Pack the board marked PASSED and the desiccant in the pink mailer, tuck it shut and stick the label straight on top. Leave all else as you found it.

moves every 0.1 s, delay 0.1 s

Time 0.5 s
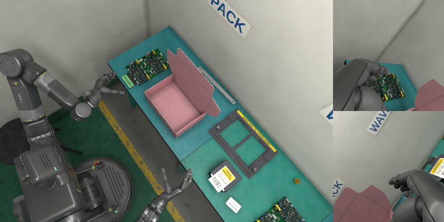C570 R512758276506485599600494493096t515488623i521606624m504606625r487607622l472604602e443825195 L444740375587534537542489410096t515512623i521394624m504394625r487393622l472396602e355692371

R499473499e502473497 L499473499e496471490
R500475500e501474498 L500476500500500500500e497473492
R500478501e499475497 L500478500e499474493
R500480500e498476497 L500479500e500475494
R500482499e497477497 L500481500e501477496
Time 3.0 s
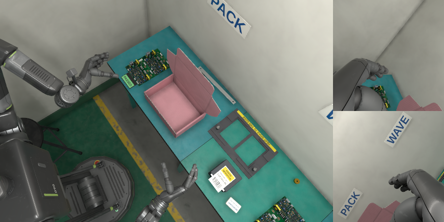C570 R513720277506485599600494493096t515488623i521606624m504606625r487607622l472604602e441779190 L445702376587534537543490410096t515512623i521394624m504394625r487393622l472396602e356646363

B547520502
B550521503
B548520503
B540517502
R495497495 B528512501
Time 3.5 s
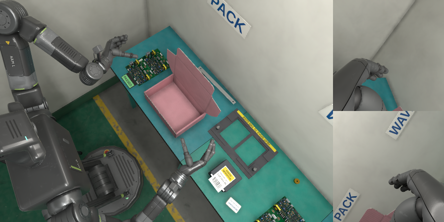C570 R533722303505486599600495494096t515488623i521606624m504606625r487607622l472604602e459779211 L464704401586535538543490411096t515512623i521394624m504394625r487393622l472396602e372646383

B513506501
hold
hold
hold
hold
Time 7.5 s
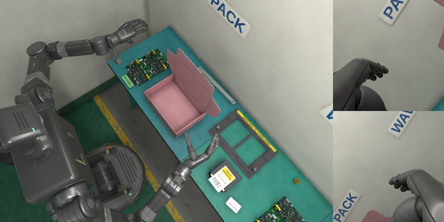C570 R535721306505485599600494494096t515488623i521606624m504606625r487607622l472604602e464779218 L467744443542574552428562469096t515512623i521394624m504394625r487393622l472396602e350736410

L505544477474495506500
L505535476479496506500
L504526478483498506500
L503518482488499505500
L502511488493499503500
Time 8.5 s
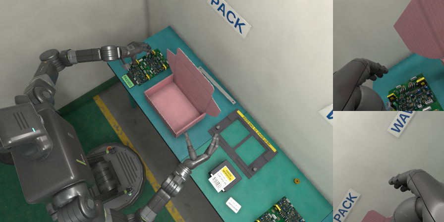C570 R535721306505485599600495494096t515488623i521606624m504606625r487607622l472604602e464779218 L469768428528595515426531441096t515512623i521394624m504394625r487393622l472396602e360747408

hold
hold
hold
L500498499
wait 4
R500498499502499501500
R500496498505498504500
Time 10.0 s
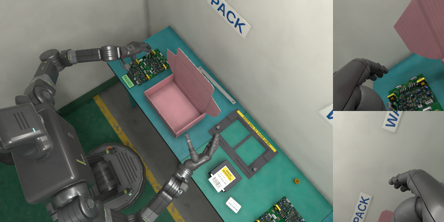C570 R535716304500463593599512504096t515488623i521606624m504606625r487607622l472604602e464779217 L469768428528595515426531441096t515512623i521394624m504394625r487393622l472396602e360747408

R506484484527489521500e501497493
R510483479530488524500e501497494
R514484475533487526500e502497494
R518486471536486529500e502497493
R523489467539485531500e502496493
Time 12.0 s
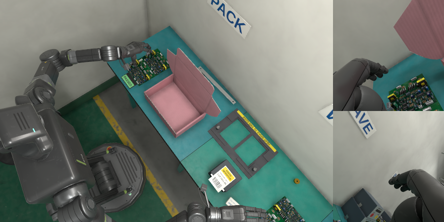C570 R585751233579561490562421503096t515488623i521606624m504606625r487607622l472604602e468769200 L469768428528595515426531441096t515512623i521394624m504394625r487393622l472396602e360747408

R497532492540508520500e502495494
R495529495536509519500e501495494
R494524496532510518500e502495495
R493520497528509516500e502496496
R493517499523508514500e501496496
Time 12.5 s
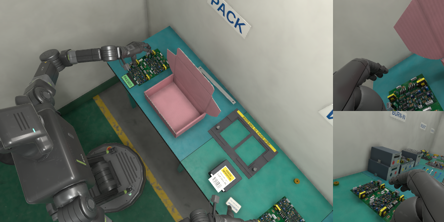C570 R581769231554577533578469446096t515488623i521606624m504606625r487607622l472604602e468766196 L469768428528595515426531441096t515512623i521394624m504394625r487393622l472396602e360747408

R494514499519508512500e501496497
R494510499515507510500e501497497
R495507500512505508500e501498498
R497504500507503505500e500499499
R498501500503502502500e500499499
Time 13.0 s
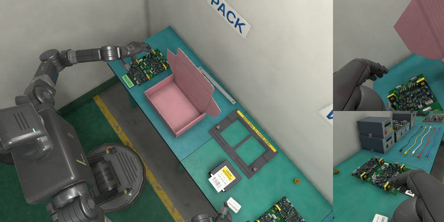C570 R578774231546575548574498433096t515488623i521606624m504606625r487607622l472604602e469765195 L469768428528595515426531441096t515512623i521394624m504394625r487393622l472396602e360747408

R499500500
hold
R500499500500499500500
hold
R500500500500500500500 Li500499500
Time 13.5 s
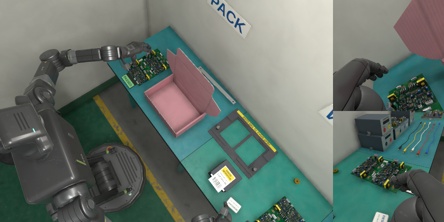C570 R578775231545574549574500433096t515488623i521606624m504606625r487607622l472604602e469764195 L469768428528595515426531441096t515512623i521394624m504394625r487393622l472396602e360747408

Lt500505498i500494497m500497498r500499500
Lt499512494i500487493m500490494r500494497l500497498
Lt499518489i500481488m500486491r500488492l500493495
Lt501519486i500481487m500480486r500480486l498485488
Lt499512490i500487488m500486489r500485489l498484486
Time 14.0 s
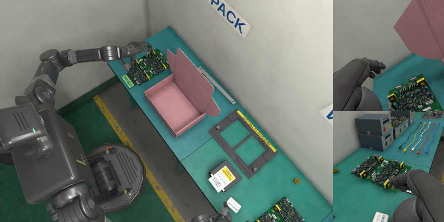C570 R578775231545574549574500432096t515488623i521606624m504606625r487607622l472604602e469764195 L469768428528595515426531441096t514527615i521380617m504382618r487384616l472392600e360747408

Lt500506493i500493492m500491492
Lr500495495
Ll499496495
R501504501 L502505501i500499500m500500501r500498498l499497497
R506519505 L507520505t500499501i500500501l500498498
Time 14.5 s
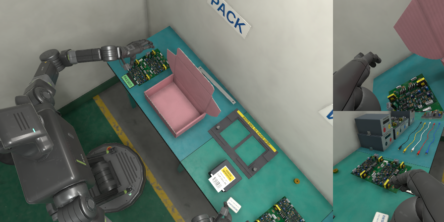C570 R578775232545574549574500432096t515488623i521606624m504606625r487607622l472604602e469764195 L469768428528595515426531441096t515536606i521371607m504370608r487370605l470377585e360747408

R511533509 L512534509i500501501
R514538511 L514539511
R512534510 L512535509
R506518506 L506519505
R501504501500500500500
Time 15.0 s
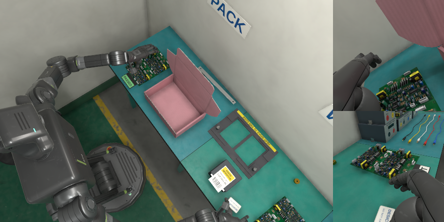C570 R584792236545575549574500432096t515488623i521606624m504606625r487607622l472604602e470769203 L475785432527595514426530441096t515535607i521371608m504370609r487370605l470376585e365755404

hold
R498499499
hold
hold
hold
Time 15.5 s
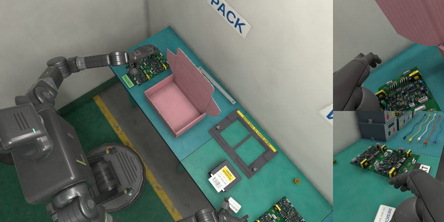C570 R584792236545574549574500433096t515488623i521606624m504606625r487607622l472604602e470769204 L475785432528595515426531441096t515535607i521371608m504370609r487370605l470376585e365756404

hold
R499498500 L504507505496500505500
L510515509492500511500
L513518510491500513500
L512518509491501512500
L509518508492501510500
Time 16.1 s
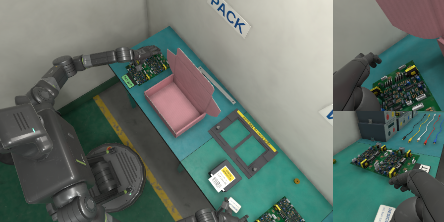C570 R584792236545574549574500432096t515488623i521606624m504606625r487607622l472604602e470769203 L478791435515599506423515438096t515535607i521371608m504370609r487370605l470376585e375755405

L506516506493500508500
L503515503
L501514501
L499513501
L499512500
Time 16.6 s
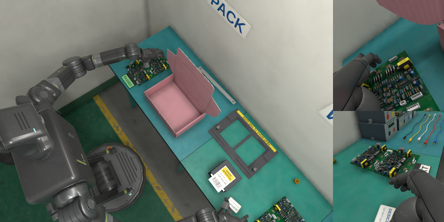C570 R584792236545574549574500432096t515488623i521606624m504606625r487607622l472604602e470769203 L481801437503600496421500438096t515535607i521371608m504370609r487370605l470376585e385755404

L499508500500500500500
hold
hold
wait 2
Lt500498502i500502502m500503503r500503502l501503504
Lt500493507i500508507m500509507r500508507l502508508
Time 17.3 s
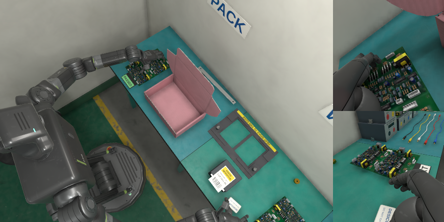C570 R584792236545574549574500433096t515488623i521606624m504606625r487607622l472604602e470769203 L481804437503600496421500438096t515535607i521371608m504370609r487370605l470376585e385756403

Lt500489509i500512509m500513509r500511510l502511511
Lt500490508i500512509m500513509r500511509l501512510
Lt500498503i500512508m500512508r500513508l500505504
L500500500t500500499i500500499m500499499r500502501l500499499
Lt500497500i500500499m500499497r500502501
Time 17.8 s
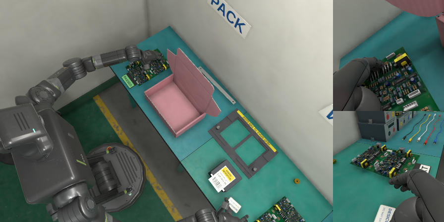C570 R584792236545574549574500433096t515488623i521606624m504606625r487607622l472604602e470769203 L481804438503600496421500438096t515530614i521383618m504383620r487382616l472391599e385756403

Lt500491504i500504501m500502500r500501500l499500500
Ll500504503
Lr500503501
R500499500 Li500506503m500505501
L500499500i500508504m500506502r501505502
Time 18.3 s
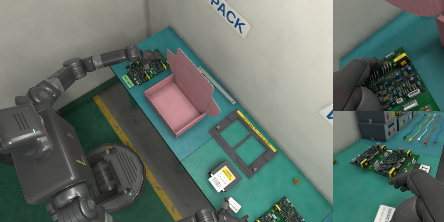C570 R584792236545574549574500433096t515488623i521606624m504606625r487607622l472604602e470769203 L481804437503600496421500438096t516526615i521382617m504382619r487381615l472392599e385756403

L500494500t498495502i500509504
L499487500
L495478498t496495502i500511505m501508502r501506503
L491475495
L492483496t495494502i500513505m501509502r501508503
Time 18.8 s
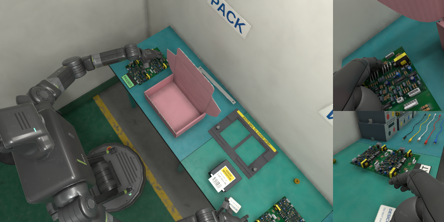C570 R584792236545575549574500433096t515488623i521606624m504606625r487607622l472604602e470769203 L481800437503600496421500438096t517525616i521381617m504381619r487381615l472392600e383755404

L496492499t495493502r501509503
Lt495492502i500514505
hold
L498496498500501500500t494491503i500515506m500510503
L489487488500505500500
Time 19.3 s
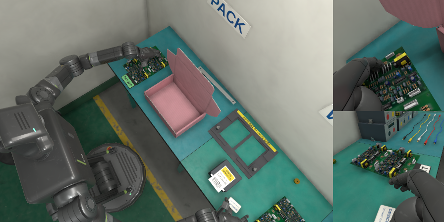C570 R584792236545575549574500432096t515488623i521606624m504606625r487607622l472604602e470769203 L479796436503600496421500438096t517525616i521382617m504382619r488381615l472392600e381754405

L479478477500509500500t494490503i500517506m500511503r501510504
L476476471500511501500
L480478469500512501500t495488504i500518506r501511504e476486507
L489482468499514500500e484488506
L498487468499517501500t495486505i500519507m501512503r501511504
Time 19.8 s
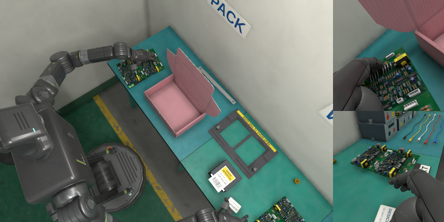C570 R584792236545574549574500433096t515488623i521606624m504606625r487607622l472604602e470769203 L470786425502600496413500451096t516525616i521382617m504382619r488381615l472392600e370749408

L505491467499519501500
L510492467500519500500
L513494465500519500500
L514494466500518501500
L515495465499519501500i499519506r500512504
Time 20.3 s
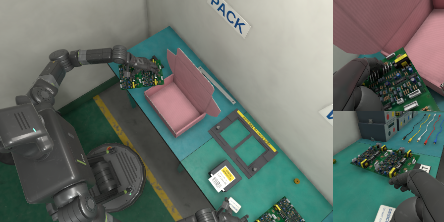C570 R584792236545574549574500432096t515488623i521606624m504606625r487607622l472604602e470769203 L473782407501600495401500484096t515526616i522383618m504383620r488382616l472392600e372749409

L517495467499519500500
L519496469500519500500
L520496472500518500500
L521496473500518500500
L522497474500518500500t494486504
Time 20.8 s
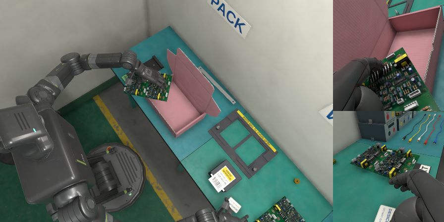C570 R584792236545574549574500432096t515488623i521606624m504606625r487607622l472604602e470769203 L483781388498600495403499523096t516526616i521384618m504383620r487383616l472392600e389752406

L523498475500519500500
L524498476500519500500
L525498477500519500500
L525498478500518500500r501513505
L526500479500518500500
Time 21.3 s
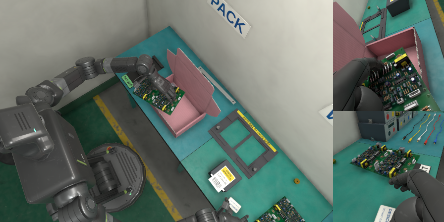C570 R584792236545575549574500432096t515488623i521606624m504606625r487607622l472604602e470769203 L495781376496600496415499553096t516526616i521383618m504383620r487382616l472392600e404751400

L527503482500517500500
L531507486500516500500
L532509490500515499500i500520506r501515505
L519506494501509499500
hold
